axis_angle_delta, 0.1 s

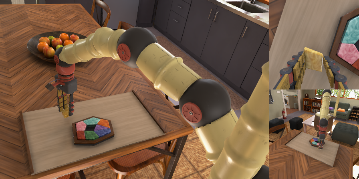R 704 384 86, 1 1 -100, -80 -61 -1, 40. Camera -160 404 842, 76 -29 -58, -27 -95 13

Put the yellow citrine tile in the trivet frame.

position: -3.9 -4.5 0.1; rotation: -0.01 0.03 -1.00 17.9; gripper: 3.4
